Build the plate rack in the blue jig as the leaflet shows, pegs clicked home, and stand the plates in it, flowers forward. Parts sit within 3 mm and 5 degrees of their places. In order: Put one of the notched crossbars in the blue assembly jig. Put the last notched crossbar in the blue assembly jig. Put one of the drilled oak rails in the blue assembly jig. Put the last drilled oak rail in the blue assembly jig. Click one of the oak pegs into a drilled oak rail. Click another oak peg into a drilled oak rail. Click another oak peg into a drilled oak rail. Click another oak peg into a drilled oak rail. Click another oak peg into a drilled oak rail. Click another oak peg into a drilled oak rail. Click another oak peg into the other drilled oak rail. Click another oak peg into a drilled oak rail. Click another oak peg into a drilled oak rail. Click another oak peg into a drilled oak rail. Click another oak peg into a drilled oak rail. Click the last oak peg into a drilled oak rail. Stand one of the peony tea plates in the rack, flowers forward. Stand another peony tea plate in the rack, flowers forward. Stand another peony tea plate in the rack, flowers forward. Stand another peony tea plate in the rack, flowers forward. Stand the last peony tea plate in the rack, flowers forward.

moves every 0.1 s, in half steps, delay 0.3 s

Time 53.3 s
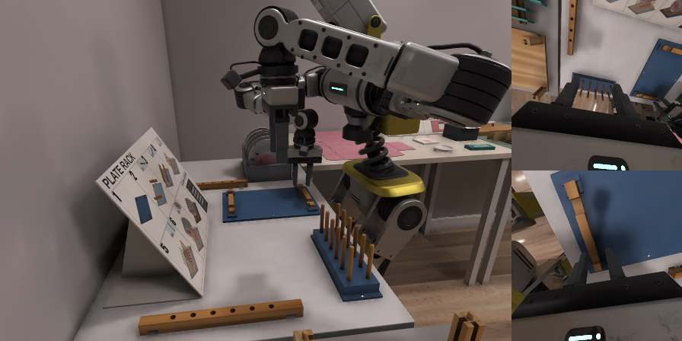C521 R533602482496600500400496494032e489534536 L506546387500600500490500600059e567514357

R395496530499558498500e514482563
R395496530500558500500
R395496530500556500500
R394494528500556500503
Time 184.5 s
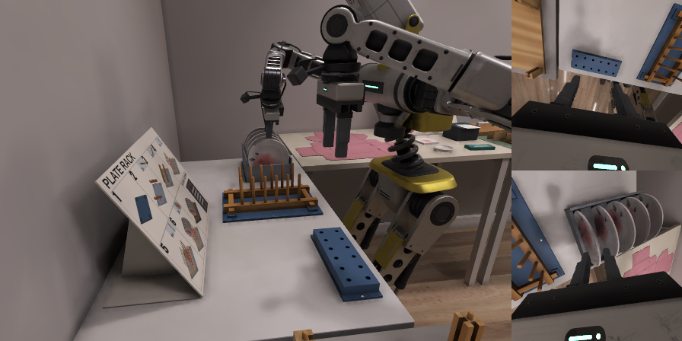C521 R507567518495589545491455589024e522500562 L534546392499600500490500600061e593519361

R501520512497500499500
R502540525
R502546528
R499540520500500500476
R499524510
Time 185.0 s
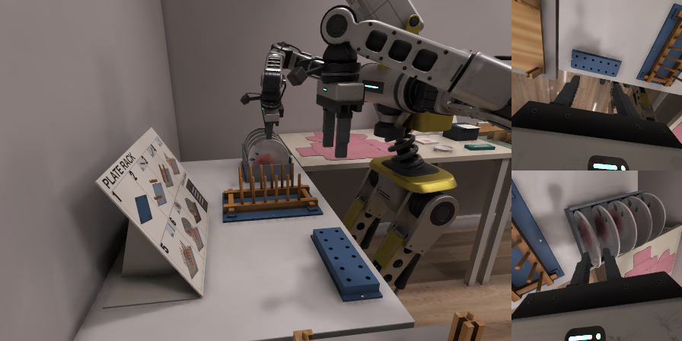C521 R507570519496590544491456589024e522501563 L534546392499600500490500600061e593519361

hold
L500500500
R500500500
R500478500
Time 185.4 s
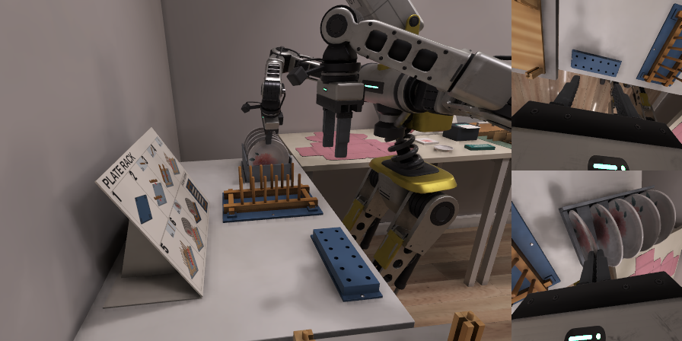C521 R507576523496590544491456589003e522505567 L534546392499600500490500600061e593519361

R500450500
R500418500e518454505
R499400496e526432499
R495396482e529422478
R490408468500494500500e524430464
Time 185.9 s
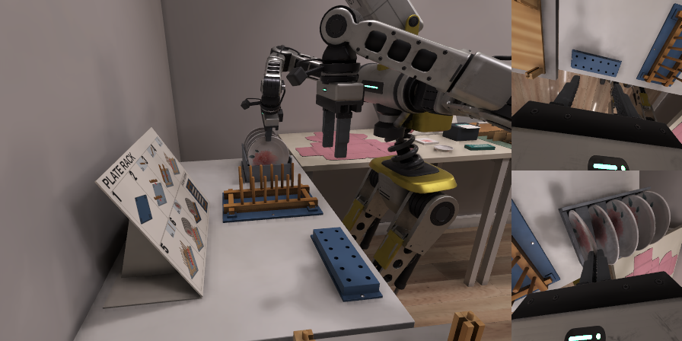C521 R507571523496590544491456589003e523503567 L534546392500600500490500600061e593519361

R487438463503476501500e514456467
R485468464503456501500e504480473
R483484461503446501500e499492477
R480490456504444502500e496494476
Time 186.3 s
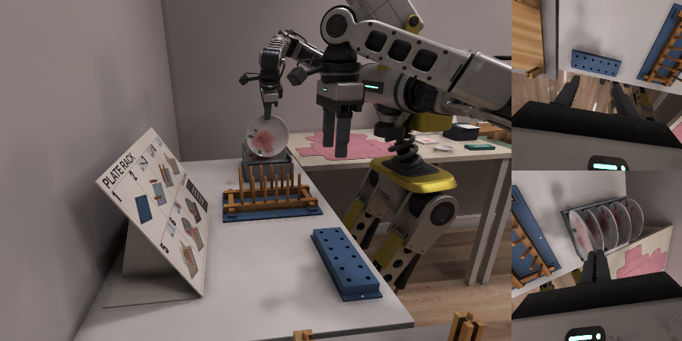C521 R506551520495590543490456589003e528488564 L534546392500600500490500600061e593519361

R480496448504446502500e495496472
R480498441501446502500
R479498440501446502500
R479498440502446503500
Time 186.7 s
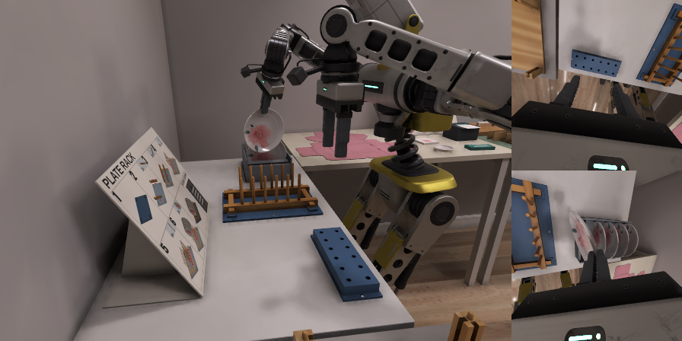C521 R503546511479589541459454579003e528485558 L534546392499600500490500600061e593519361

R480498438502446503500
R479498437502446503500
R479498437502448503500
R482500437501446504500
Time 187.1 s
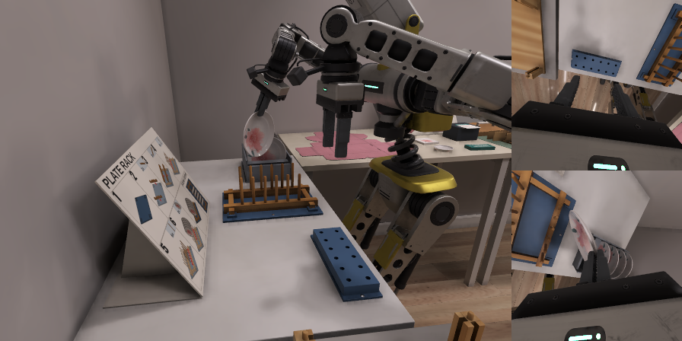C521 R498546498463588531432452556003e527485552 L534546392500600500490500600061e593519361

R482498437499446503500
R483498439499446503500
R484498441501448504500
R487500448501452504500
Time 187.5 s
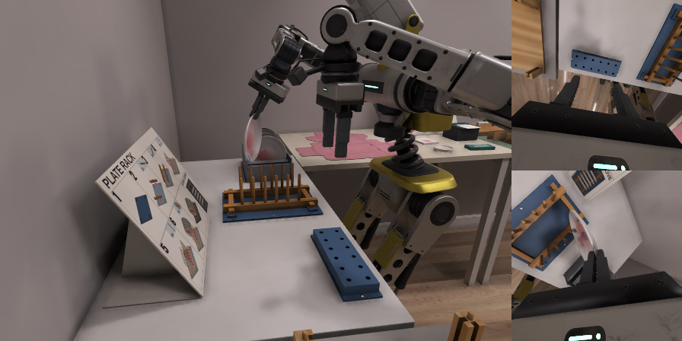C521 R494546485452586514417450525003e525487548 L534546392499600500490500600061e593519361

R493508464501468502500
R495516479500484500500
R498512489
hold
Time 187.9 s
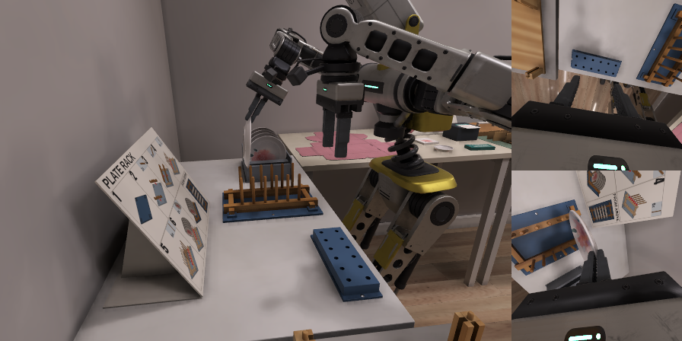C521 R490546472448585495415448492003e524490546 L534546392499600500490500600061e593519361

hold
hold
R501520502
R502540503
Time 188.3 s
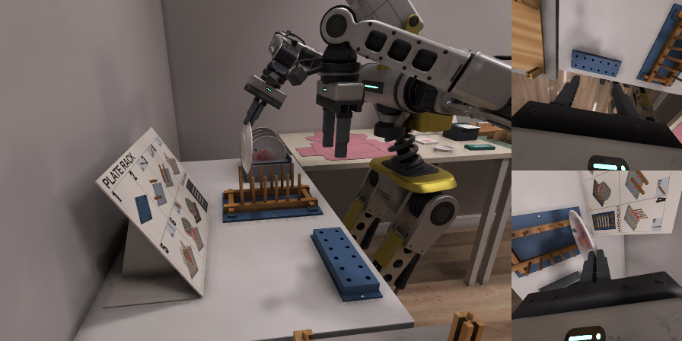C521 R490548469448585491416448486003e523492545 L534546392499600500490500600061e593519361

R502560503
R500568500
R500574500
R502564499
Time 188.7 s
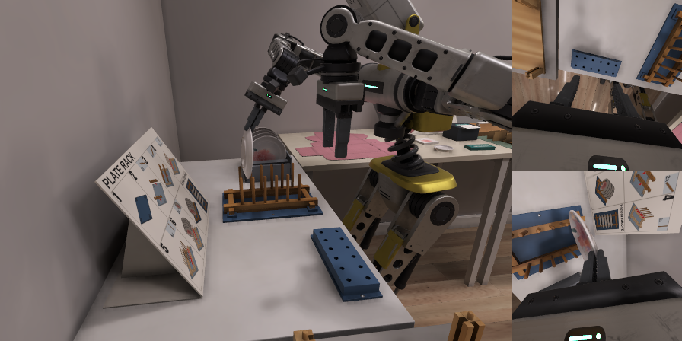C521 R490554470448585491416448486003e522494545 L534546392499600500490500600061e593519361

R502546499
R500528500
R498518501
R498512501
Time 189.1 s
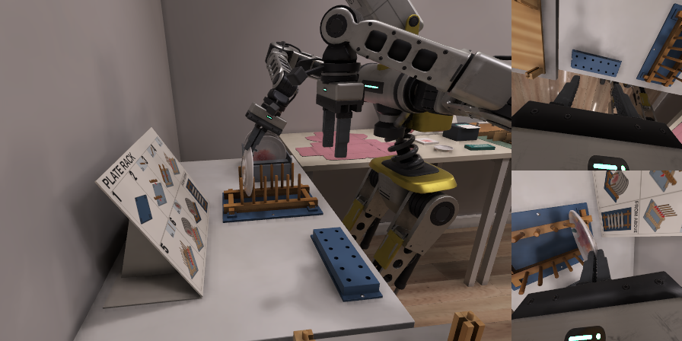C521 R490568470448585492416448486003e519501544 L534546392499600500490500600061e593519361

R498506501
hold
hold
hold
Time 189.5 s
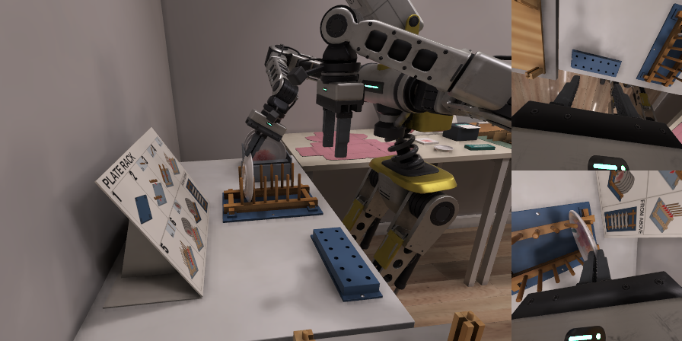C521 R490572470448585491416448486003e518503543 L534546392499600500490500600061e593519361

R498502501500500500514
hold
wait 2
R502496499
R513480501
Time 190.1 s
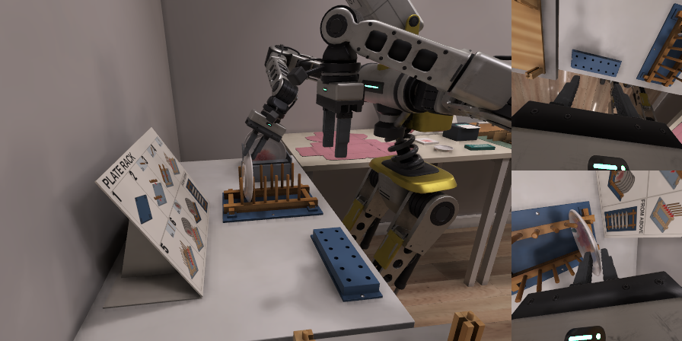C521 R489572470448585491416448486017e518504543 L534546392499600500490500600061e593519361

R524464508500504500500
R524470532500522500500
R517486554501540497500
R511498567501550497500
R511500570501552497503
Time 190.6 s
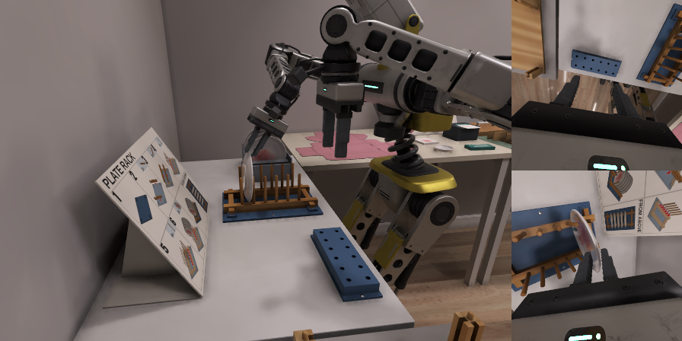C521 R491570470448585492416448486017e519501544 L534546392500600500490500600061e593519361

R514500570501554497500
R514500570501554497500
R514502570498552497500e505492526
R514502570498552497500
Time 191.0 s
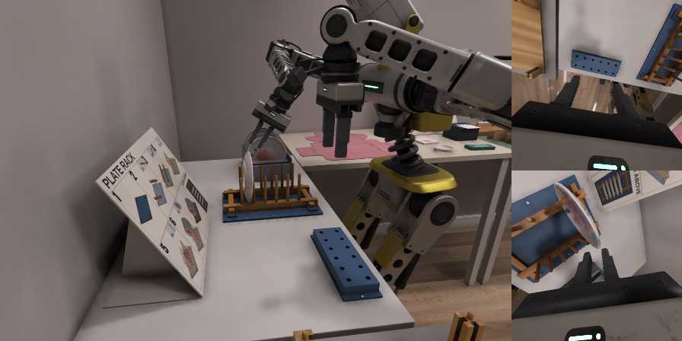C521 R495567483450586509415449515020e520499548 L534546392499600500490500600061e593519361

R515500569499554498500
R515500569501554497500
R517500568499552498500
R517500568498552497503
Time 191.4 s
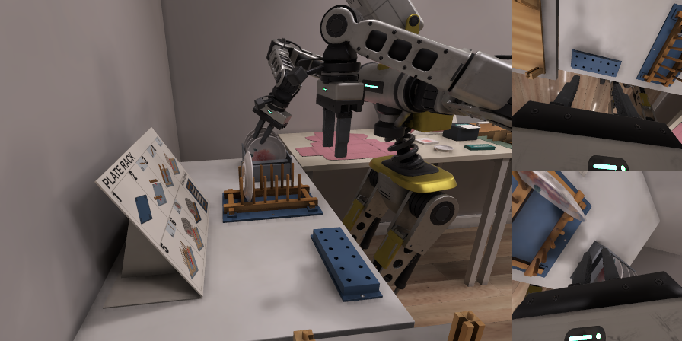C521 R498567499459587526427451548020e521498553 L534546392499600500490500600061e593519361

R517500568498554497500
R516500567499554498500
R516502564497552499500
R516502559497548499500
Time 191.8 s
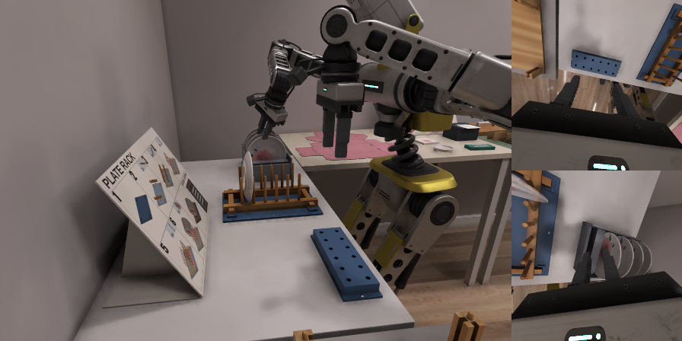C521 R502567513473588539450453573023e522499561 L534546392499600500490500600061e593519361

R511500545499536498500
R508500530500524500500
R504500514500512500500
R502500503500504500500
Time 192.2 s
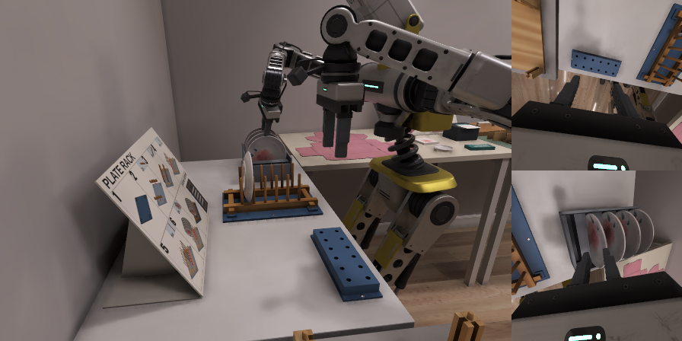C521 R505567527490589544481455587023e525501572 L534546392499600500490500600061e593519361

hold
hold
hold
R498520511e502504506
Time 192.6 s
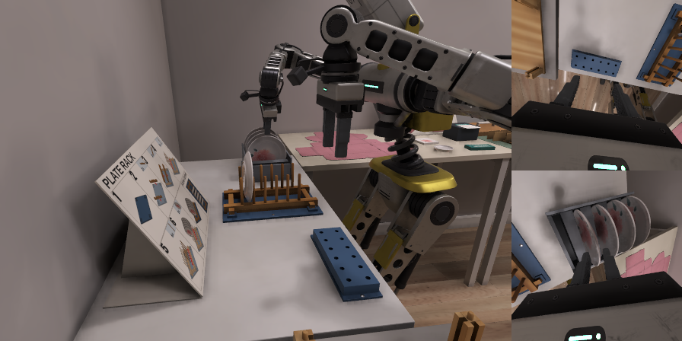C521 R506567531496589544491455589023e526501575 L534546392499600500490500600061e593519361

R498540523e503514515
R500546524e502520518
R499538520500500500477e502518513
R498522511
hold
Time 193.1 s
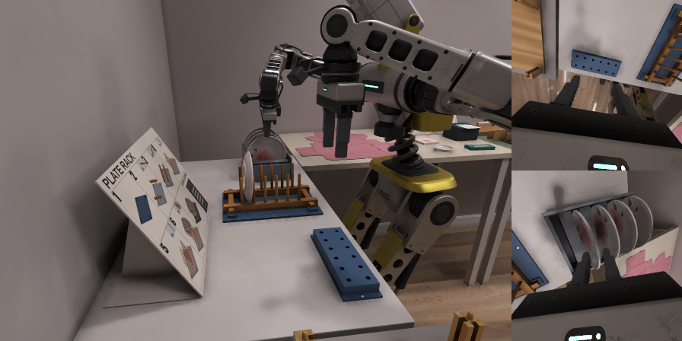C521 R506571533496589545491455589023e527502576 L534546392499600500490500600061e593519361

hold
R501502502
R501480502
R499450503
